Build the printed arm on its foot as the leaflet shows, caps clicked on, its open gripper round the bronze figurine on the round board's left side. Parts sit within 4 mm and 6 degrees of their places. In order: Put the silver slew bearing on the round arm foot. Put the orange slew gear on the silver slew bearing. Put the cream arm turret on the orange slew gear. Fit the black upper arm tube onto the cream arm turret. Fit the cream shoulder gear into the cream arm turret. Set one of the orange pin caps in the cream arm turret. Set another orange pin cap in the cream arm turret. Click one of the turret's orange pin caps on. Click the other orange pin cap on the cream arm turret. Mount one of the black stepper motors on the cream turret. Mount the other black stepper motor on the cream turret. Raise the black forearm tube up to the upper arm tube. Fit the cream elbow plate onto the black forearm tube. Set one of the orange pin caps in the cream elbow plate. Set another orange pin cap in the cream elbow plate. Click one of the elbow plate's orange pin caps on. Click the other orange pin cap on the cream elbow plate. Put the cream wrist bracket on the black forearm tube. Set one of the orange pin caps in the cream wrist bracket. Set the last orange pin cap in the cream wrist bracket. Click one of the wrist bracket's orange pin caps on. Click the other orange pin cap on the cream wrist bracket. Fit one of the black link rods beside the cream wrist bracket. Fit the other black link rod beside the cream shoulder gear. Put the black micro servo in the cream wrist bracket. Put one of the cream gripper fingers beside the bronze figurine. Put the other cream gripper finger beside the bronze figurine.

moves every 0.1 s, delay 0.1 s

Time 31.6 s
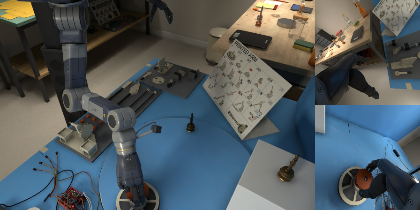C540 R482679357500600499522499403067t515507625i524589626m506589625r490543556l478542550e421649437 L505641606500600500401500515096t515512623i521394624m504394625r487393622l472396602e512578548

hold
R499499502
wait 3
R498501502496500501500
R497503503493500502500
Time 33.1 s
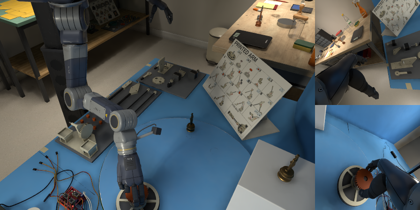C540 R481683358498600491522492403067t515507625i524589626m506589625r490543556l478542550e421651442 L505641606500600500401500515096t515512623i521394624m504394625r487393622l472396602e512578548

R499500501
hold
hold
R499501501
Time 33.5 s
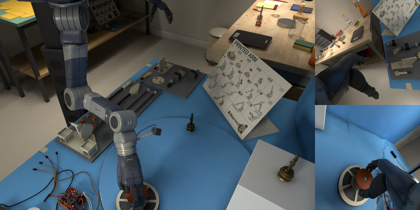C540 R481683358498600491522492403067t515507625i524589626m506589625r490543556l478542550e421651442 L505641606500600500401500515096t515512623i521394624m504394625r487393622l472396602e512578548

R499503500
R499505500501500500500
R499507500
R499508500501500500500
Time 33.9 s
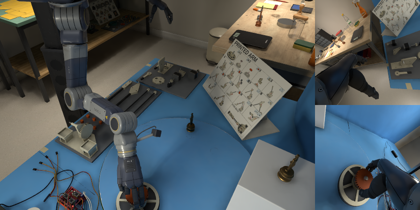C540 R481686358498600492523493403067t515507625i524589626m506589625r490543556l478542550e421651442 L505641606500600500401500515096t515512623i521394624m504394625r487393622l472396602e512578548

R499508500
R499506500501500499500
R499504501
hold
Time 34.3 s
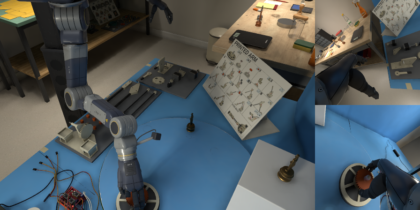C540 R481688358499600494522494403067t515507625i524589626m506589625r490543556l478542550e421651442 L505641606500600500401500515096t515512623i521394624m504394625r487393622l472396602e512578548

hold
Rt501514499i500491500m499495499
Rt500505500i500497500m500498500
Rt500499500i500501500m500501500
Rt500498500i500502500m500502500
Rt500497500i500503500m500503500
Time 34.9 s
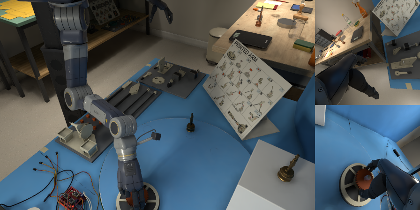C540 R481689358498600494522495403070t515506624i524591625m506591625r490543556l478542550e421651442 L505641606500600500401500515096t515512623i521394624m504394625r487393622l472396602e512578548

R499500500t500496500i500504500m500504500
hold
Rt500496500i500501500r500498504l500498504
Rr500499504l500499503
